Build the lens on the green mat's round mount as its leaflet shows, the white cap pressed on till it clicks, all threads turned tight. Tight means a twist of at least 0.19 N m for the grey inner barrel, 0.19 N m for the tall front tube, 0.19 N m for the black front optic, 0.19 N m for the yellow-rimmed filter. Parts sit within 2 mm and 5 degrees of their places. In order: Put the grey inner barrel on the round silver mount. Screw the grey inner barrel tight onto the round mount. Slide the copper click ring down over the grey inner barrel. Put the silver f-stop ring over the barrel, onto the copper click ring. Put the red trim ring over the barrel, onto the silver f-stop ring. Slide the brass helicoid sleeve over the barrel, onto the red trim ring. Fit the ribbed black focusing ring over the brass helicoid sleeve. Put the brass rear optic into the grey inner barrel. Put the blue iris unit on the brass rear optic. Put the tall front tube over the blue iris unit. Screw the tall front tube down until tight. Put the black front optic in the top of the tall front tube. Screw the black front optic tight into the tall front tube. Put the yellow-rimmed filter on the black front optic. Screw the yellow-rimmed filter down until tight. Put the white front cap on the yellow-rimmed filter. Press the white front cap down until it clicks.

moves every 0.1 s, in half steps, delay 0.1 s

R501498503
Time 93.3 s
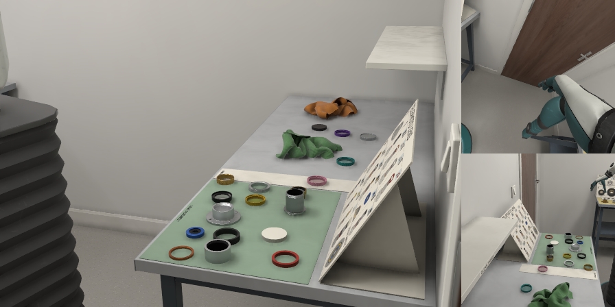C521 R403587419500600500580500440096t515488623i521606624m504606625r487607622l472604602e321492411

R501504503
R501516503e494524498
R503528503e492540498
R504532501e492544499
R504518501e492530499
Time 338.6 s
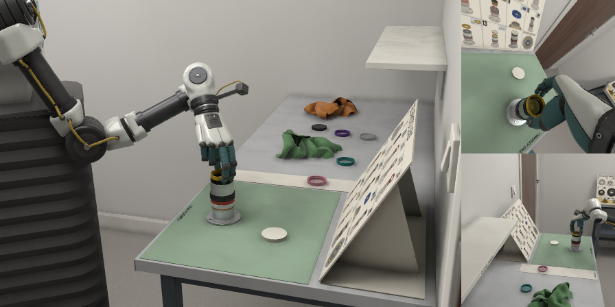C521 R493623546500600500540500408056t515510625i523581625m506582626r490543557l478541552e409607561

R497496501500394500500t500501500r500500504l500499504
R497496501500394500500r500500504
R497496501501396498500m500499500r500500502l500500502
R499498502501396498500r500500502
R499498502500396500500l501500502
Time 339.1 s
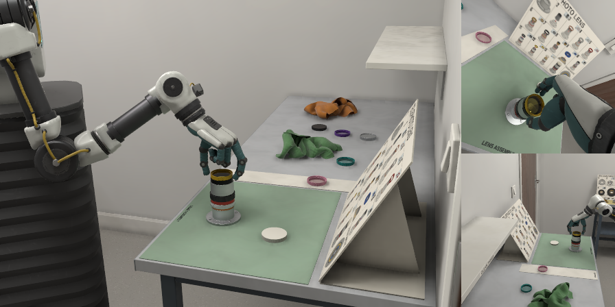C521 R492623545500600500597500477059t515510625i523583625m506584626r490541563l478539557e398610540

R497496501502398501500r500500502
R497496501502398501500r500499501
R499498502502398501500r500499501l500500501
R499498502501396503500
R500496500501396503500
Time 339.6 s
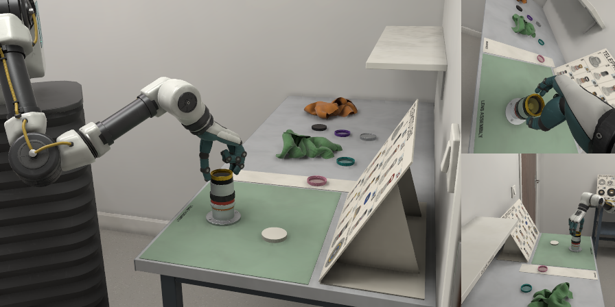C521 R492623546500600499576500566058t515510625i523583625m506583626r490541566l479539559e402597506

R502496501502392501500
R502496501502392501500
R499494502502404501500
R499494502501420503500
R497496501499448502500
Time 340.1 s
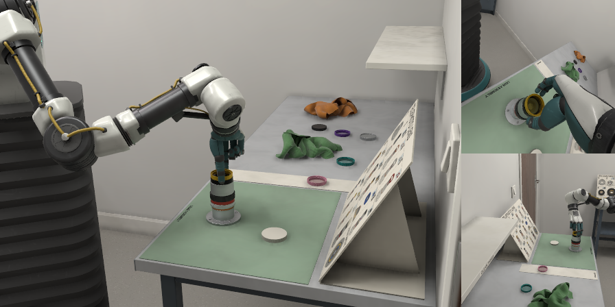C521 R492623546501600500492500600058t515510625i523583625m506583626r490540566l479539560e420591512

R497496501
hold
hold
R498496499500500500500
hold
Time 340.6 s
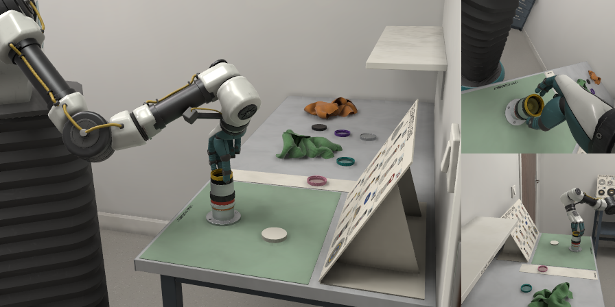C521 R492623546500600500470500595058t515510625i523583625m506583626r490540566l479539560e426590518

Rt500505500i500495500m500494500
hold
Ri500495500m500494499
Rt500504500i500495500m500494499
Rt500504500m500499500
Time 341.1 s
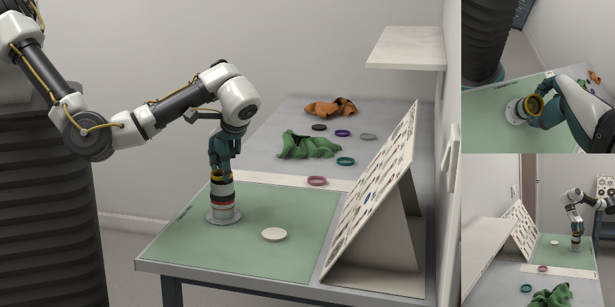C521 R492623546500600500469500595048t515514625i523578625m506577625r490540566l479539560e426590518

Rt500502500i500499500m500498500
Rt500508499i500497500m500496499r500500498l500501498
Rt501514498i500494499m500493498r500500497l501500497
R497496501500508500500t501514498l501500497
R497496501500530500500t501515498i499491499m500491498r500500497l501501497
R497498501498556499500r500500497l501501497
R497498501498584499500
R497498501501602498500t502515498r500500497l500500498
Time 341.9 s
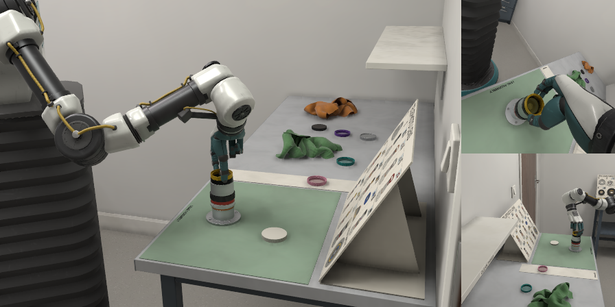C521 R492623546499600500490500600046t515516624i524577625m506576625r490540561l479540555e421591513

R497498501501608498500
R497498501500606500500r500501497l500500498
R497498501500604500500
R499498504501604498500
R499498504499602497500t503515498r499501499l500501499
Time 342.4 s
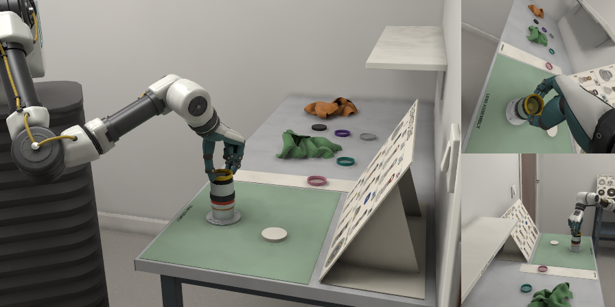C521 R492623545499600500574500567046t514516625i524577625m506576625r490541558l479540552e403595505

R499498504498602499500
R499498502497604501500
R499498502497606501500r500501499l500501499
R499498504497608501500
R499498504497612501500
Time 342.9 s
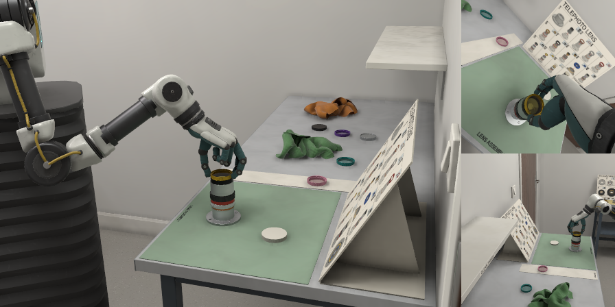C521 R492623545500600501598500481046t515515625i524576626m506576625r490542557l478541551e397610537

R499498504499612502500
R499498504499612502500
R499498504497602501500
R501496504497586501500
R501496504499558502500
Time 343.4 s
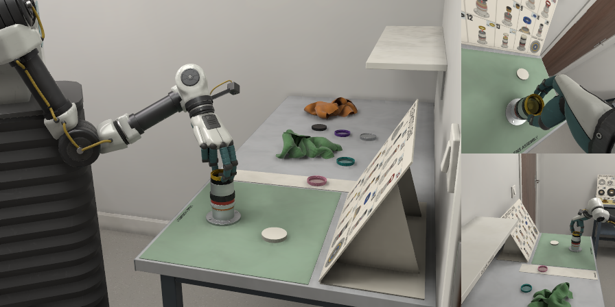C521 R492623545501600501539500408046t515515625i524576625m506576625r490543556l478542551e409607561

R499496504499526502500
hold
hold
Rt504515498i499493499
Rt502507499i499497499m500496499
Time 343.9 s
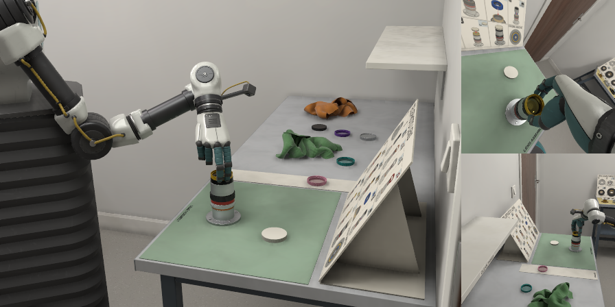C521 R492623545500600500515500401046t514515625i524576626m506576625r490543556l478542551e414604563

Rt500499500i500501500m500501500
R499498504500494500500t499498500i500502500m500502500
R499498504500486500500t500496500i500504500m500504500
R499498502500464500500t500494500i500507500m500507500r500499502l500499502
R499496502500438500500t501496500i500505500m500507500r500499504l500499503
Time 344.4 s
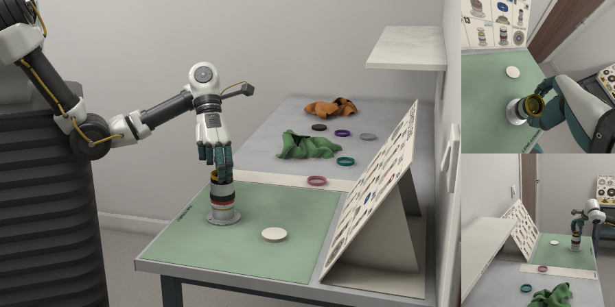C521 R492623546500600500522500403052t514512625i524580625m506580626r490542556l478542551e413605563

R497496501500416500500t501499500m500503500r500497505l501498506
R496496501500400500500r500499506l500499504
R496496499500394500500l500500503
R498496499501394498500r500501503l500500502
R499498502501394498500r500500502
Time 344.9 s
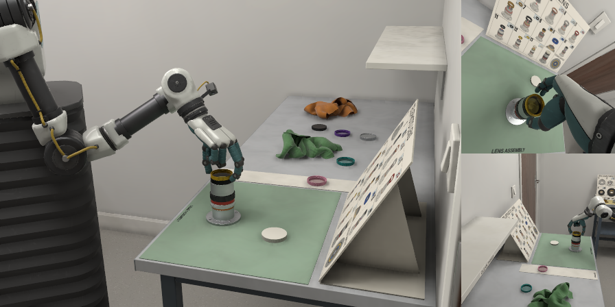C521 R492623545499600500587500451059t515510625i524584625m506584626r490540563l478540557e401610552

R499498502500396500500r500500502
R497496501500398500500l501500501
R497496501502398501500r500500501
R497498503502398501500
R499498502501398503500l500499501
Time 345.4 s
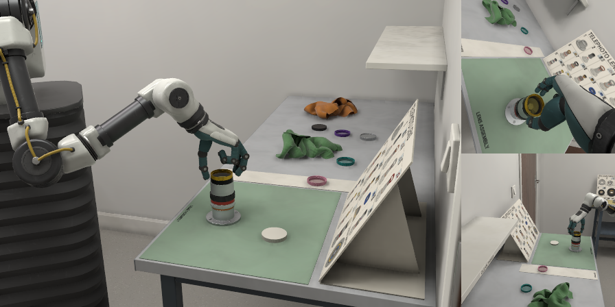C521 R492623545500600499591500542059t515510625i524584625m506584626r490540566l479540559e398604516

R500496500501398503500
R502496501502396501500
R502496501502394501500
R500496500502392501500
R499496502502404501500
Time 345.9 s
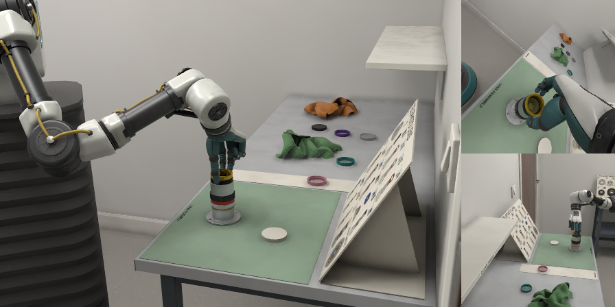C521 R492624546500600499519501598059t515510625i524584625m506584626r490540566l478539559e412592506

R499496502501420503500
R497494501499448502500
R497494501
hold
R497496501500500500500
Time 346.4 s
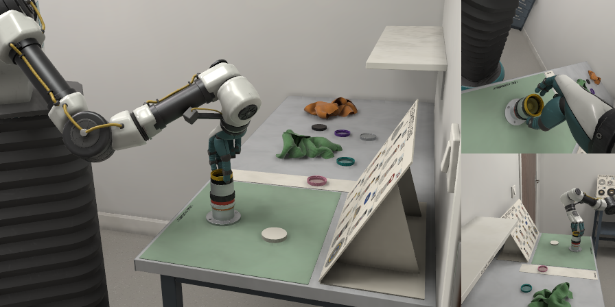C521 R492623546500600500470500595059t515510625i524584625m506584626r490540566l478539559e426590518

R497496501
Rt500502500i500498500m500497500
Rt500505500i500495500m500495500
Rm500495500
Rt500504500i500495500m500495500
Rt500499500i500495500m500495500
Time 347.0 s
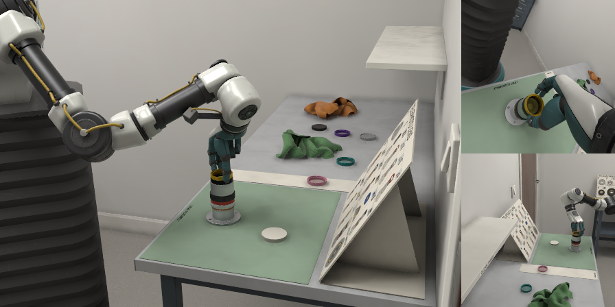C521 R492623546500600500469499595051t515513625i524580625m506580626r490540566l478539559e426590518

Ri500495500m500494500
Rt500501500i500499500m500499500
Rt500508499i499497499m500497498r500500499l500500499
R498498499t500514498i499495499m500495498r500500497l501500497
Rt501515498i499493499m500493498
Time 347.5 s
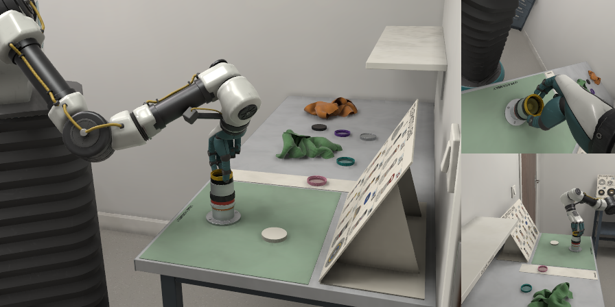C521 R492623546500600500469500595047t515514624i524577625m506576625r490540565l478539559e426590518

Rt501514498i499491499m500492498r500500497l501501497
R497496501498518499500m500491498r500500497l501501497
R497496501498542499500
R498498499500572500500r500500497l500500498
R498498499500596500500
